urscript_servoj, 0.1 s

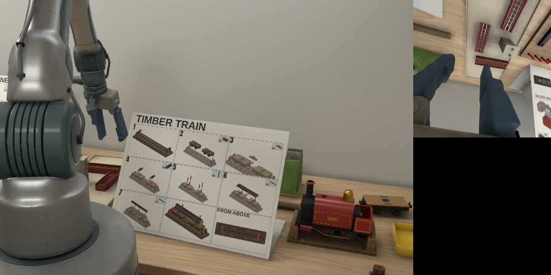R joints -39 38 102 -7 25 28, 525 377 982, 24 12 -96, -29 96 5, 54. Torso joints 260. Base. Camera -391 -608 1439, 78 53 -33, 56 -83 1
servoj([-0.6740, 0.6605, 1.7738, -0.1302, 0.4423, 0.4950])
rq_move(103)
set_torso([0.260])
set_base([0.000, 0.000, 0.0000])

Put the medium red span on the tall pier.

servoj([-0.7525, 0.6278, 1.8314, -0.1360, 0.4696, 0.5740])
set_base([0.000, 0.000, 0.0001])
